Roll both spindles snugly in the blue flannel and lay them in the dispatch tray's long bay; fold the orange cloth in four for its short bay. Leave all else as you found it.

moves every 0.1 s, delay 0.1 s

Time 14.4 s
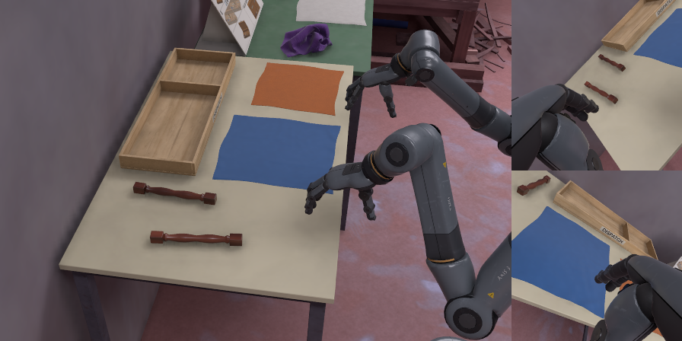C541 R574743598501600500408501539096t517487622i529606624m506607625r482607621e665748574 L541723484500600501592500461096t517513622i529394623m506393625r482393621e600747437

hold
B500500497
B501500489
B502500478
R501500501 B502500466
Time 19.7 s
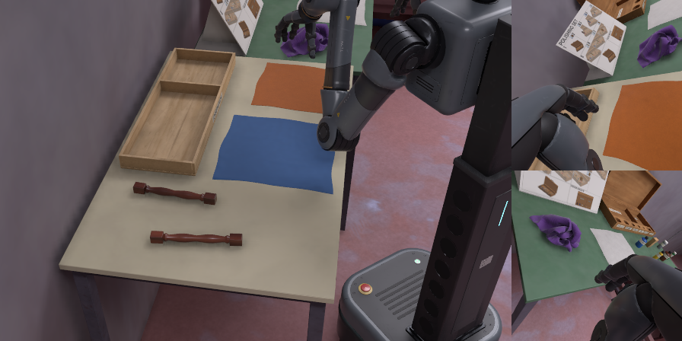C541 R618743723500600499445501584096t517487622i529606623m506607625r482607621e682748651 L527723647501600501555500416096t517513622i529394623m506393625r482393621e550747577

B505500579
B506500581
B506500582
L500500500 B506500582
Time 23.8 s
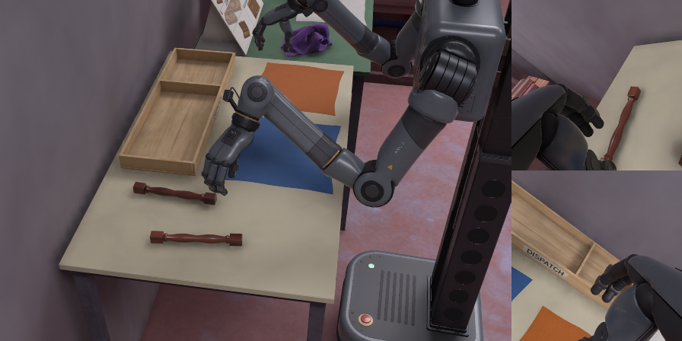C541 R510736669497600497402498519060t517508624i527584625m506585624r484586621e603746668 L476745530499600497562503579043t517483624i526423624m506423625r485422621e565745526

R497496497499500501500 L485512485499482500500
R497496497 L485511484499482500500
R497496497 L485511485499483501500
R497496497 L484512485500483501500
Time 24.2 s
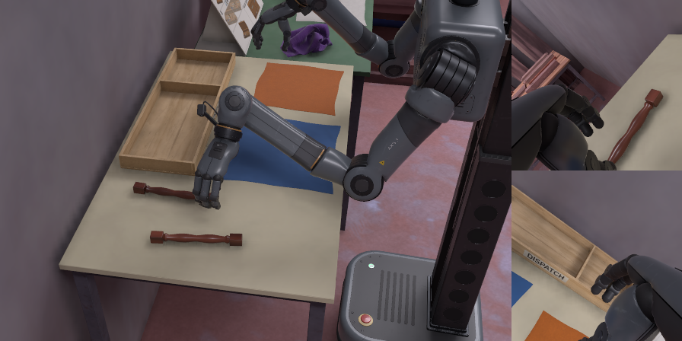C541 R509734668497600496402497519060t517508624i527585625m506585624r484586621e601746668 L470750523500600496539504592043t517483624i526423625m506423625r485422621e559742528

R497496497500499501500 L484512485500483501500
R496496497 L484511485499483501500
R497496497 L486510486499484501500
R498498498499500500500 L491506491500490501500
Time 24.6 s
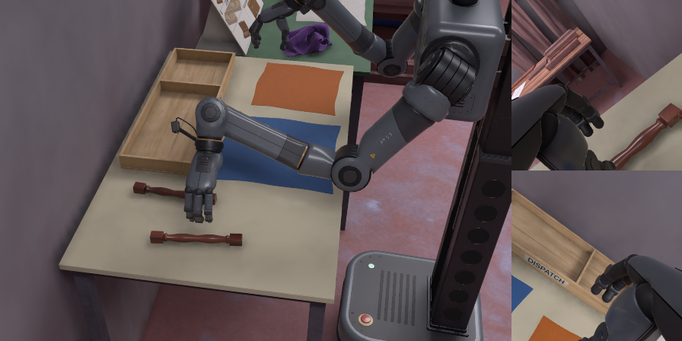C541 R507732667496600496402497518060t517508624i527585625m506585624r484586621e599745668 L463756516500600495514505599043t517483624i526423625m506423625r485422621e551737531

L497502497
hold
hold
hold
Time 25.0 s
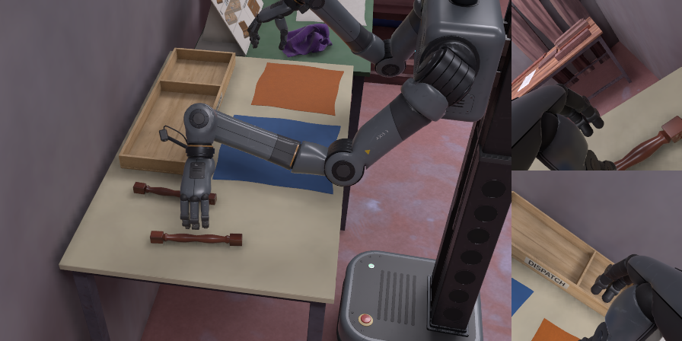C541 R507732666496600495402497518060t517508624i527585625m506585624r484586621e598745668 L460757514499600495505505600043t517483624i526423625m506423625r485422621e548734532

L501515500
L501529499
L501534499
L501529500
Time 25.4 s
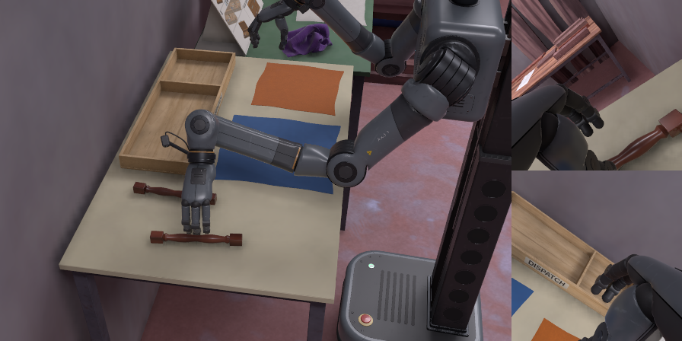C541 R507732666496600495402497518060t517508624i527585625m506585624r484586621e598745668 L461764514500600495505505600043t517483624i526423625m506423625r485422621e550736532

L501520500
L500512500
L500508500
L500506500
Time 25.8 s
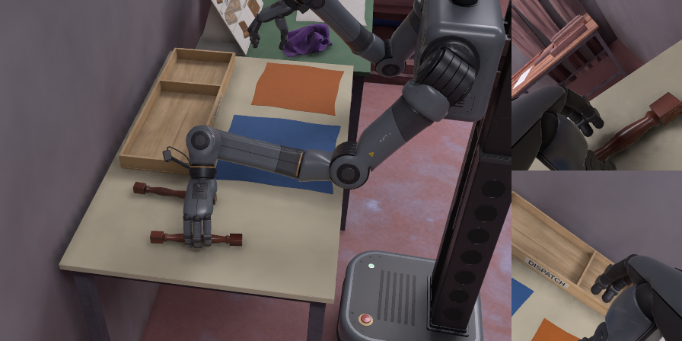C541 R507732666496600495402497518060t517508624i527585625m506585624r484586621e598745668 L461773514499600495505505600043t517483624i526423625m506423625r485422621e552737533

L500506500
L500506500
L500504500
hold
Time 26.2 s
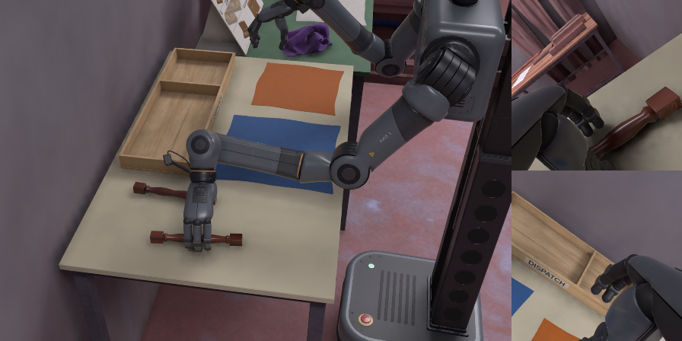C541 R507732666496600495402497518060t517508624i527585625m506585624r484586621e598745668 L461776514499600495505505600043t517483624i526423625m506423625r485422621e552737533

L500501500
Lt500501500
hold
L500503500
L500504500
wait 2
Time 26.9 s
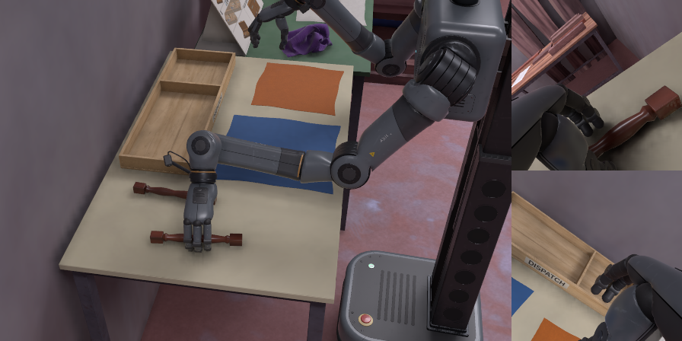C541 R507732666496600495402497518060t517508624i527585625m506585624r484586621e598745668 L461776514499600495505505600043t517483623i526423625m506423625r485422621e552737533

Lt500498500i500503500m500503500r500503500
Lt500496500i500505500m500505500r500505500
L501504499499500499500m500505500r500505500
Lt500496500i500505500m500505500r500505500
Lt500496500i500505500m500505500r500505500
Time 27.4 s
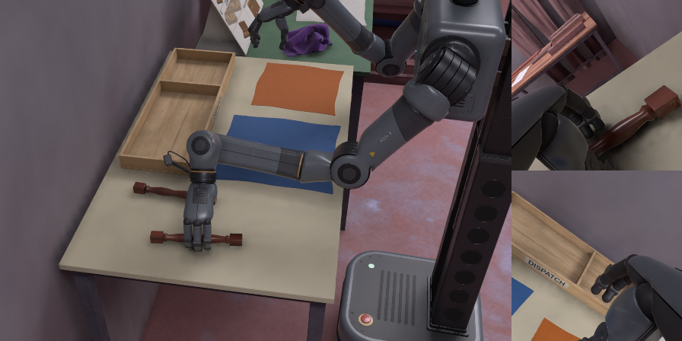C541 R507732666496600495402497518060t517508624i527585625m506585624r484586621e598745668 L461776514499600496505504600038t517482623i526427625m506427625r485427621e552737533

Lt500496500i500505500m500505500r500505500
Lt500495500i500505500m500505500r500505500
Li500505500m500505500r500505500
Lt500494500i500505500m500505500r500505500
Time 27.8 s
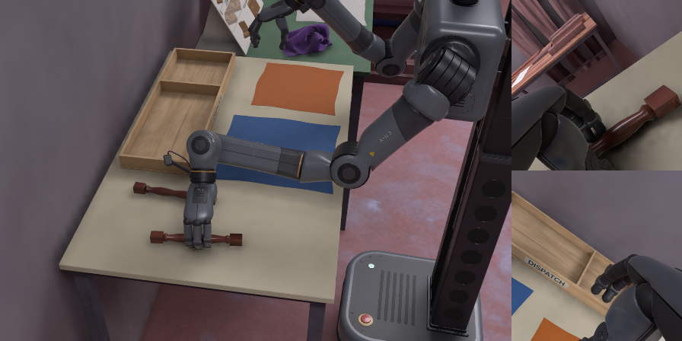C541 R507732667496600495402497518060t517508624i527585625m506585624r484586621e598745668 L461776514499600496505505600032t517481624i525433625m506433625r486433621e552737533

Lt500494500i500505500m500505500r500505500
Lt500493500i500505500m500505500r500505500
L500505498t500492500i500505500m500505500r500506500
Lt500492500i500505500m500505500r501506500
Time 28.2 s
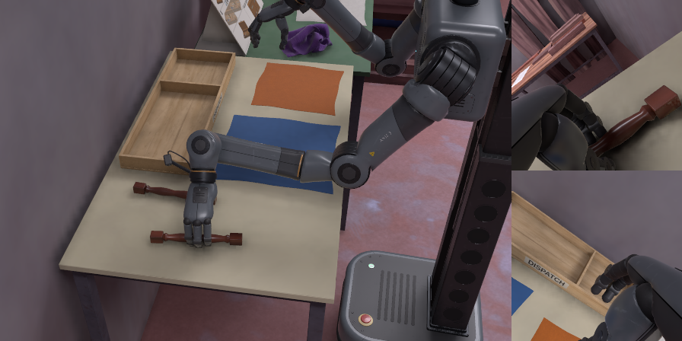C541 R507732667496600495402497518060t517508624i527585625m506585624r484586621e598745668 L461776514499600496505505600023t517479624i525439625m506439625r486439621e552737533

Lt501491500i500505500m500506500r501506500
Lt501490499i499505500m500506500r501506500
Lt501492499i500505500r500503499
Lt501488498i500503499m500501499r500502499
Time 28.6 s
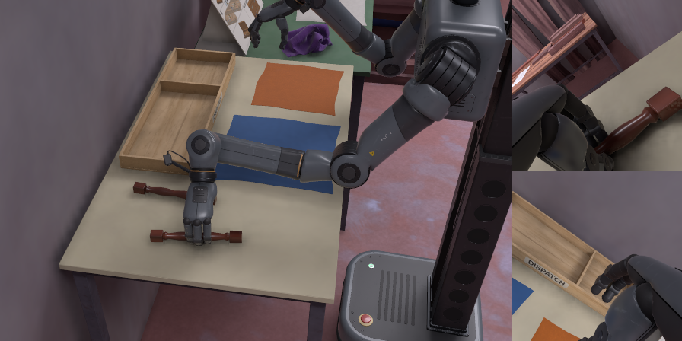C541 R507732667496600495402497518060t517508624i527585625m506585624r484586621e598745668 L461776514499600496505504600014t516476625i524445625m506446625r487445622e552737533

Lt502482495i500505497m500502497r500503499
Lt502478494i499507496m500503497r500502499
L501505497r500503499
Li499509496m500504498
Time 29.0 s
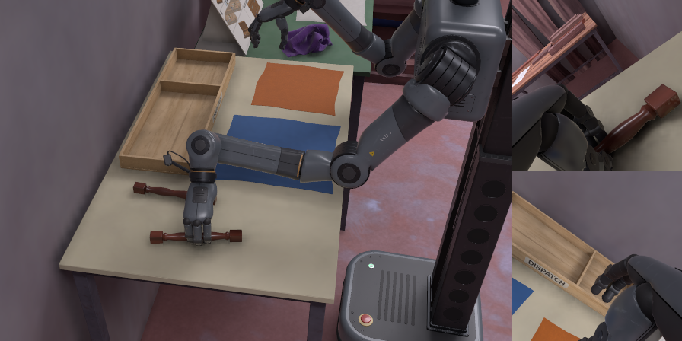C541 R507732666496600495402497518060t517508624i527585625m506585624r484586621e598745668 L461776514499600496505505600012t517474624i524445625m506446624r487446621e552737533

hold
L501505496
hold
hold
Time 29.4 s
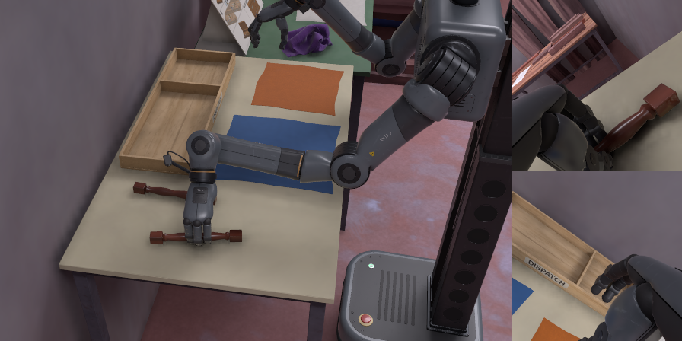C541 R507732666496600495402497518060t517508624i527585625m506585624r484586621e598745668 L461776514499600495505505600011t517473624i524445624m506446624r487446621e552737533

L500505497
L500505496
hold
hold
L501505497
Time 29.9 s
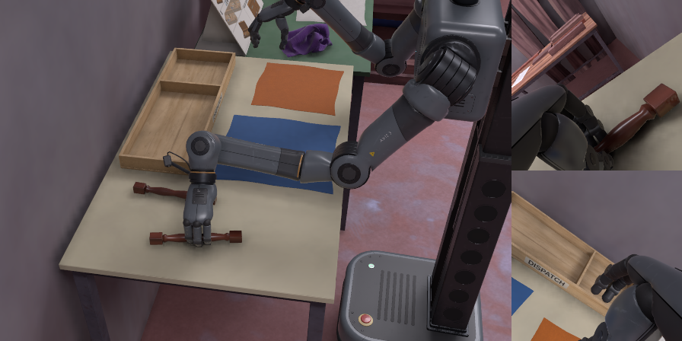C541 R507732666496600495402497518060t517508624i527585625m506585624r484586621e598745668 L461776513499600495505505600011t517473624i524445624m506446624r487446621e552737533

L501504496
hold
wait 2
L500497498
L500487498
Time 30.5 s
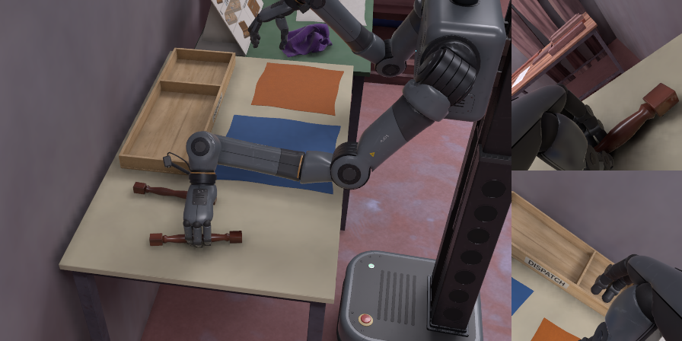C541 R507732666496600495402497518060t517508624i527585625m506585624r484586621e598745668 L461776513499600495505505600011t517473624i524445624m506446624r487446621e552737532

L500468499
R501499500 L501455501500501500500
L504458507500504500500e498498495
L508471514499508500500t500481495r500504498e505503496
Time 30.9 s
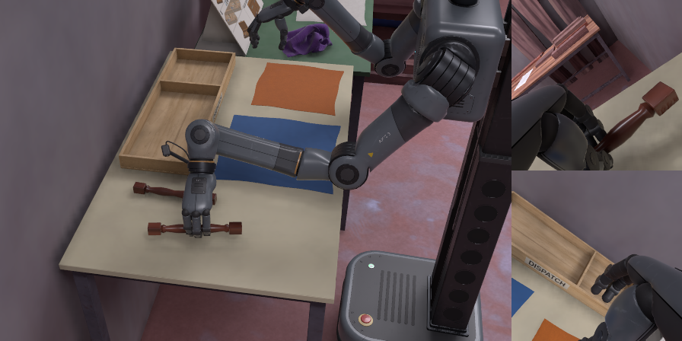C541 R507732666496600496402497518060t517508624i527585625m506585624r484586621e598745668 L461764512500600495506505600011t517473624i524445624m506446624r487446621e551736532

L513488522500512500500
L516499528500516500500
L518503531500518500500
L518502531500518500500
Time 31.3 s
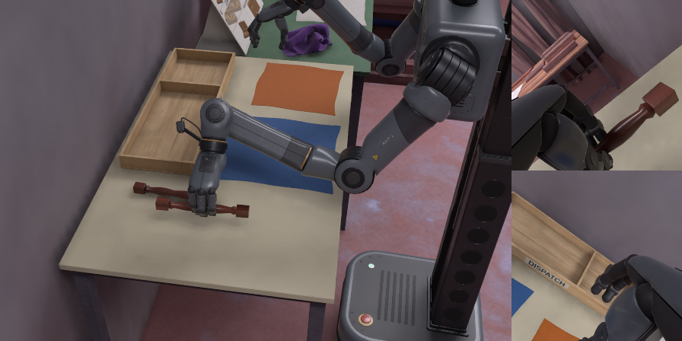C541 R507732666496600495402497518060t517508624i527585625m506585624r484586621e598745668 L466757521498600495523505597011t516473624i524445624m506446624r487446621e556740531

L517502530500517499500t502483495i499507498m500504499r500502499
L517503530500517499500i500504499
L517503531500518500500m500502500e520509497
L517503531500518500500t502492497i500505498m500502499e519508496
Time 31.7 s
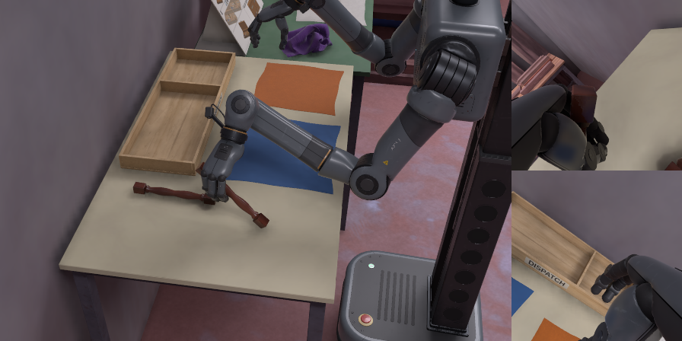C541 R507732666496600495402497518060t517508624i527585625m506585624r484586621e598745668 L473758535497600495548505588000t516460621i524450623m506450623r487449620e566746532

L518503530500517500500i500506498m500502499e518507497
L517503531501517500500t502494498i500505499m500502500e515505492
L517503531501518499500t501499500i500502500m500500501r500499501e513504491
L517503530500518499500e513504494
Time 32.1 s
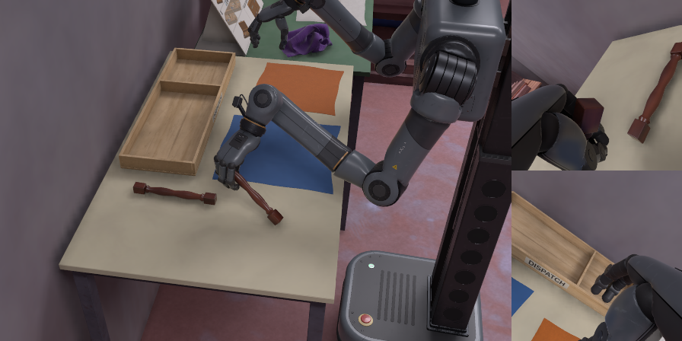C541 R507732666496600495402497518060t517508624i527585625m506585624r484586621e598745668 L481759548496600496569506572000t516460621i524450623m506450623r487448620e574749529

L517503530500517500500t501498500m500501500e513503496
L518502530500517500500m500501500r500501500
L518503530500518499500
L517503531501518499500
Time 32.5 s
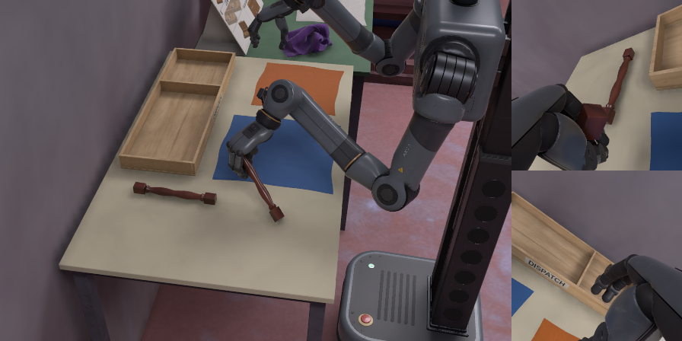C541 R507732666496600495402497518060t517508624i527585625m506585624r484586621e598745668 L489761562495600497586506551000t516462622i524451624m506451624r487447621e580750527

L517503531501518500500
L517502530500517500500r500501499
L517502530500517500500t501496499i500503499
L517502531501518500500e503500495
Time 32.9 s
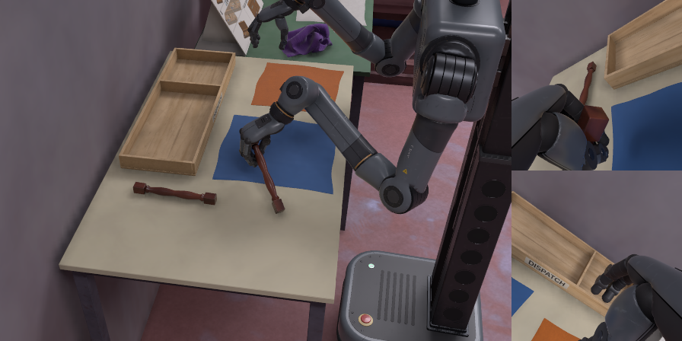C541 R507732666496600495402497518060t517508624i527585625m506585624r484586621e598745668 L496762575495600498596506526000t516462622i524450624m506451624r487448621e584751526

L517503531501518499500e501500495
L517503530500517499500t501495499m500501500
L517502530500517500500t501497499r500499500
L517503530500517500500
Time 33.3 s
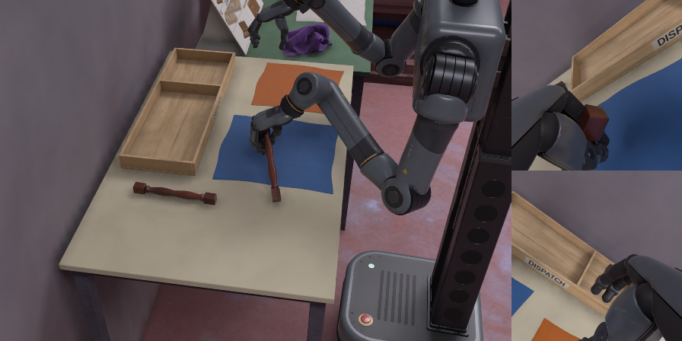C541 R507732666496600495402497518060t517508624i527585625m506585624r484586621e598745668 L504763589495600500600505500000t516462622i524451624m506451624r487448620e585751524

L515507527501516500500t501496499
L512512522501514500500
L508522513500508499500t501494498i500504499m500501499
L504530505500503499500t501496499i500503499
